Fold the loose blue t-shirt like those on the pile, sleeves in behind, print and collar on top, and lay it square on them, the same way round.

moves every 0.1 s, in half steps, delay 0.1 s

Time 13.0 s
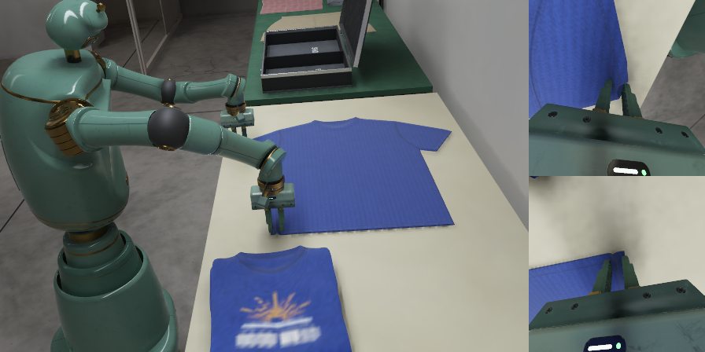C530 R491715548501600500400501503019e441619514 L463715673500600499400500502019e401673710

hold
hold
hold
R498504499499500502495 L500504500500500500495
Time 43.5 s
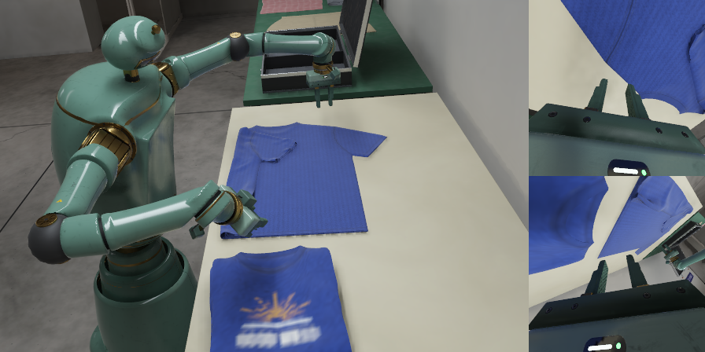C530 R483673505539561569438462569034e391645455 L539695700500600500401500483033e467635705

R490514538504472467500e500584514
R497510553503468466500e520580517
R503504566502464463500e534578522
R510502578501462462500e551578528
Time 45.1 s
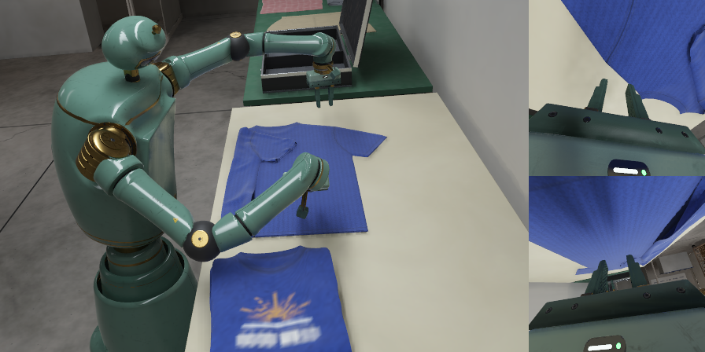C530 R511693563493566575400496494034e454680499 L539695700500600500401500483033e467635705

R534502539448490495500e559436578
R532494528450492492500e548438574
R530486519453494489500e535440568
R526482512457498489500e526444560
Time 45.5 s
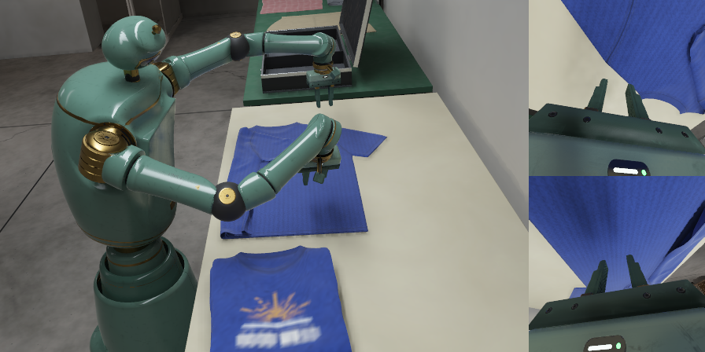C530 R519695574488589545401494485034e467666517 L539695700500600500401500483033e467635705

R523478505462500490500e519450552
R521478501467500488500
R518478502472500489500
R512480500479500491500
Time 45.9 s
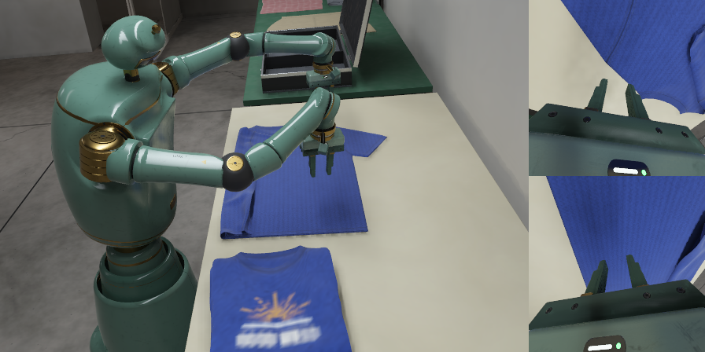C530 R525691577495599512401497483034e472655528 L539695700500600500401500483033e467635705

R508484498485500493500
R504490498491500496500
hold
hold
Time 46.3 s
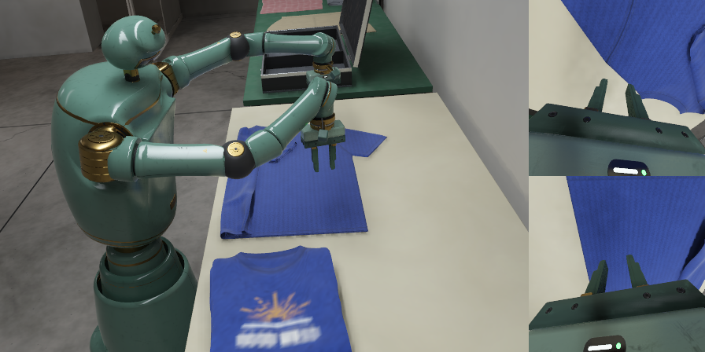C530 R527688577500600500401500483034e473650533 L539695700500600500401500483033e467635705

hold
R500500500 B501500499
B503500496
B506501491
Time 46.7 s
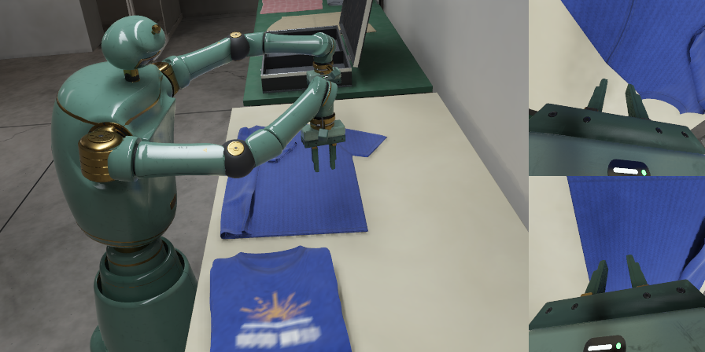C530 R527688576500600500401500483034e473650533 L540695700500600500401500483033e467635704

B510501486
B513501483
B515501480
B517501477
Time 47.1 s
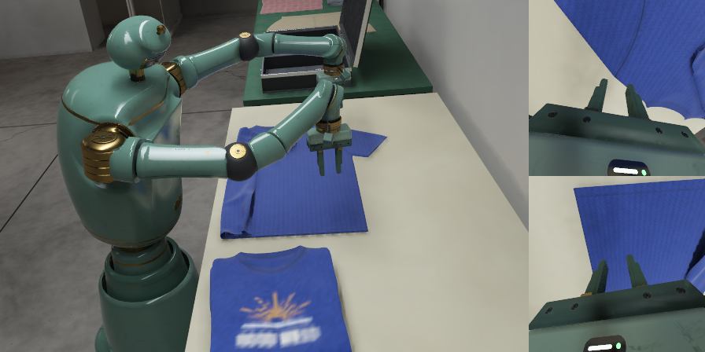C530 R531688570500600500401500488034e474650529 L549695692500600500401500488033e475635701

B518501475
B518501475
B518501476
B517501477
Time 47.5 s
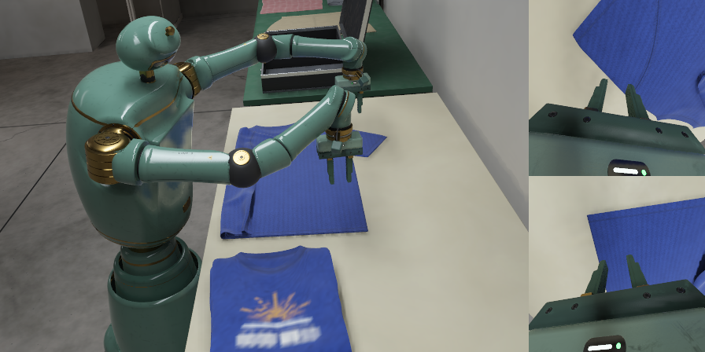C530 R536688558500600500400500495034e477650522 L563695679500600500400500495033e490635693

B515501479
B513501483
B510501487
B507501491
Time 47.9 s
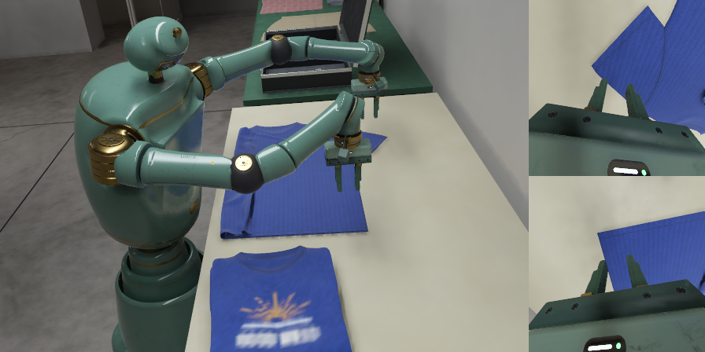C530 R540688549500600500400500500034e478650515 L573695668500600500400500500033e503635685

hold
hold
hold
hold
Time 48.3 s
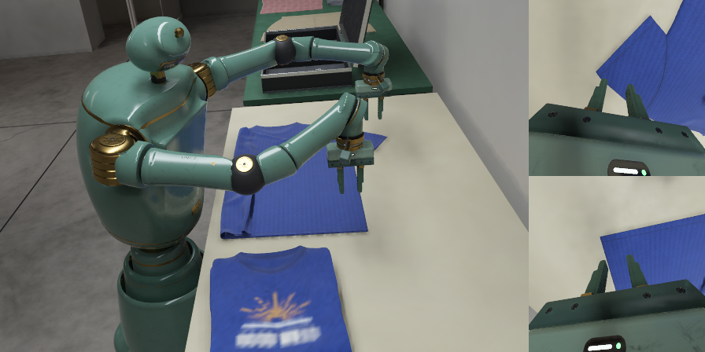C530 R541688546500600500400500502034e479650514 L576695665500600500400500502033e506635683

hold
R500506500 L501504503
R502514501 L502508504
R503522502 L504512505
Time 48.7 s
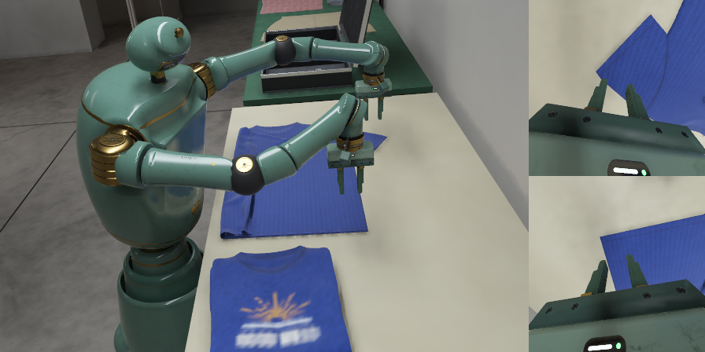C530 R541689546500600500400500502034e479651514 L576696666500600500400500502033e506635683

R504528500 L504516505
R504532500 L505518508
R504534500 L506518509
R506536502 L507520507
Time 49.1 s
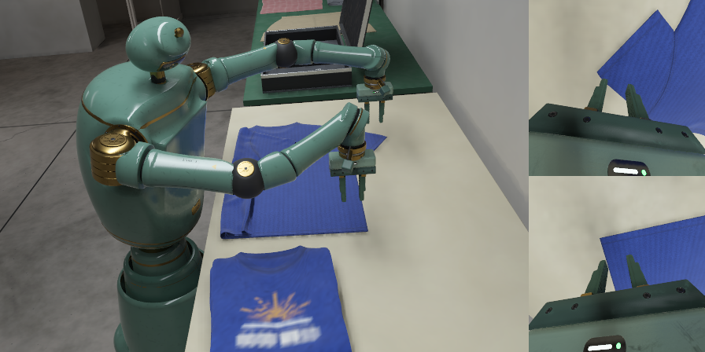C530 R542694547500600500400500502034e479654516 L577699667500600500400500502033e507637682

R507534500 L506522509
R506532502 L505520508
R504530500 L504516505
R503524499 L504512505
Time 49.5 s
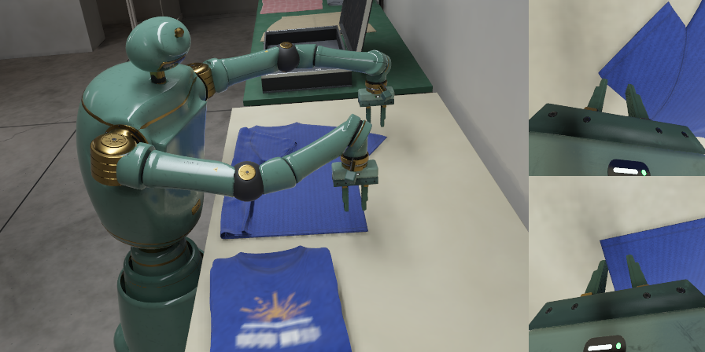C530 R544703547499600500400499502034e478657518 L579705669500600500400500502033e508640680

R503518499 L502510504
hold
R499502502501498498500 L500500500
L500498500
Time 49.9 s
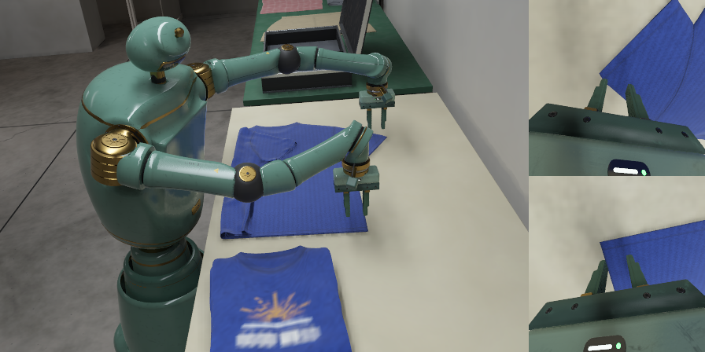C530 R545707547500600500400500502034e478659519 L580706669500600500400500502033e508641679

hold
hold
hold
R500496500
hold
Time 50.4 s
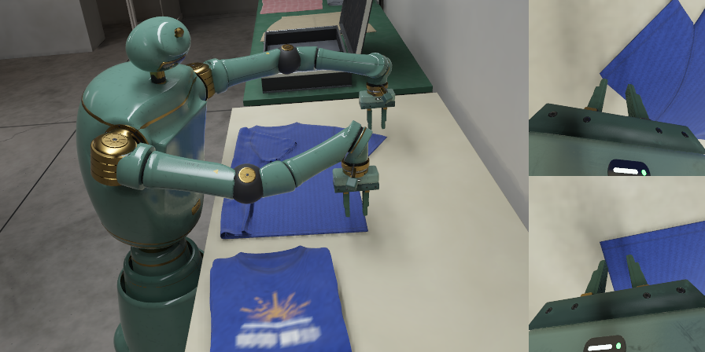C530 R544707547500600500400500501034e478659519 L580706669500600500400500502033e509641679

hold
hold
R499502497 L501502498
R500506493 L501508498
R499512490 L502512497
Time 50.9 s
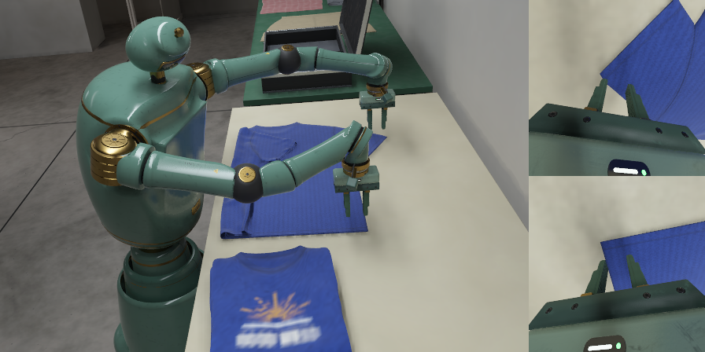C530 R545707546500600500400500501034e478659519 L580707669500600500400500502033e509641678

R499514490 L504514498
R499516490 L504516498
R501516491 L502516497
R499516494 L502516497
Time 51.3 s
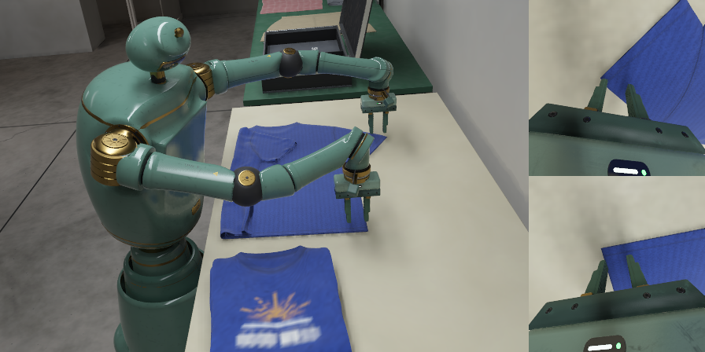C530 R545710545500600500400500501034e478661518 L581710669500600500400500502033e510643676

R498516499 L500516500
R500514500 L500514500
R500512500 L499512502
R500510500 L497510501
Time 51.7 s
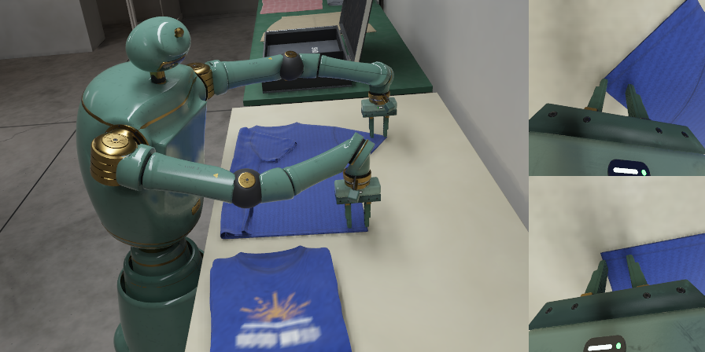C530 R545714544500600500400500501034e477662518 L581714668500600500400500502033e510646675

R498508499 L498506499
hold
L500504500
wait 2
R497504501 L497504501
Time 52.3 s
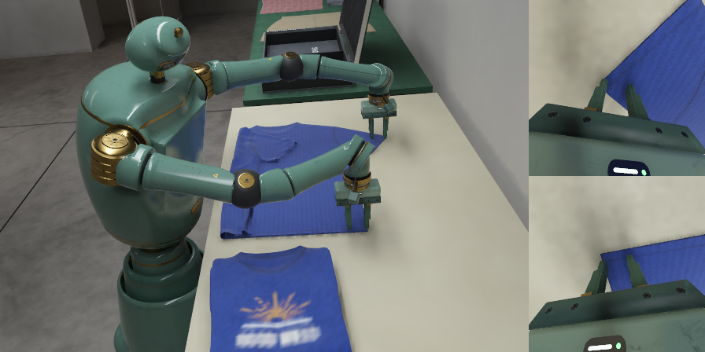C530 R545715544500600500400500501034e477663519 L581715668500600500400500502033e510646674

R496504500500500500492 L496504500500500500494
R493504500 L493504500
R493504500500500500497 L493504500500500500493
R493504500 L494504501
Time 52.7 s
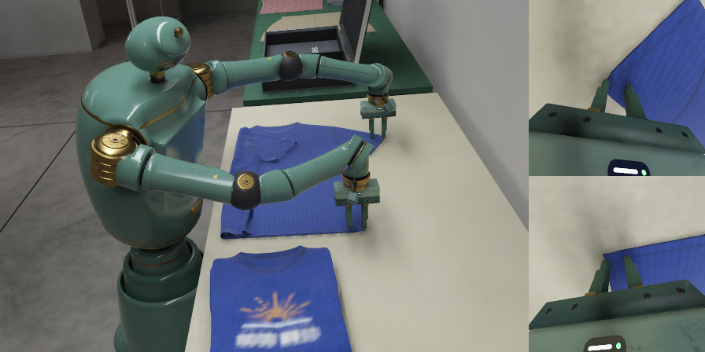C530 R544715544500600500400500501026e477663518 L581715668500600500400500502027e510646676

R493504500500500500494 L493504500500500500496
R493504500 L492504502
R494504498499500502496 L492504502501500503494
R494504498 L492504502
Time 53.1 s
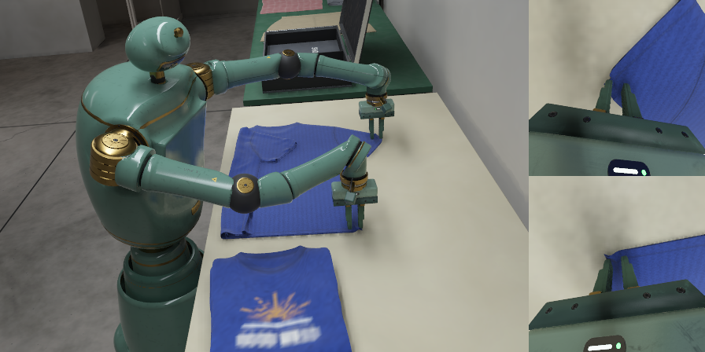C530 R543715544501600500400501501017e476664516 L580715668501600500400501502018e509645678

R493504500500500500495 L493504500500500500496
R493504500 L493504500
R496504500 L494504501
R496504500
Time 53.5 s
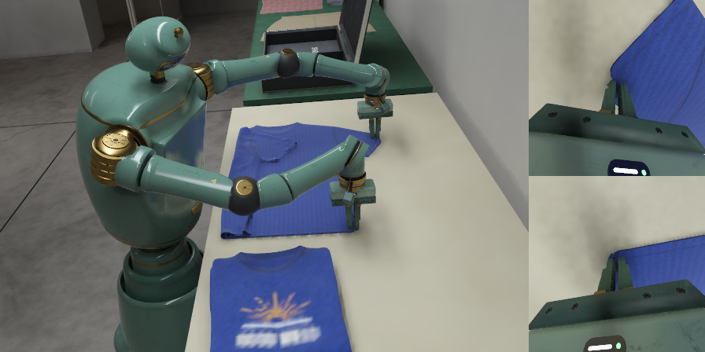C530 R542715544500600500400500501007e476665515 L578715668501600500400501502007e508645680

hold
hold
R497504501500500500495 L497504501502500501495
hold
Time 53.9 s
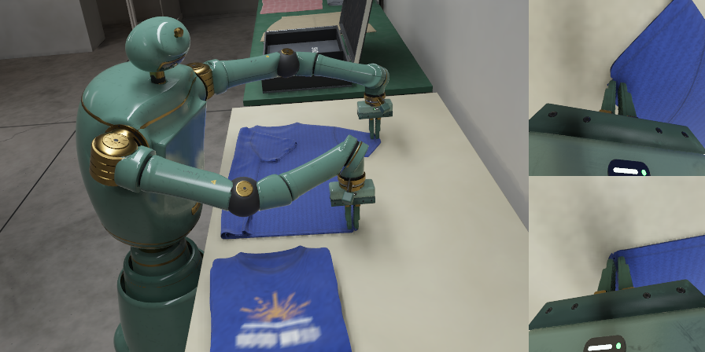C530 R542715544500600500400500501007e476665514 L578715668501600500400501502007e508645680

hold
R500504500
hold
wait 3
R500502500 L497496501
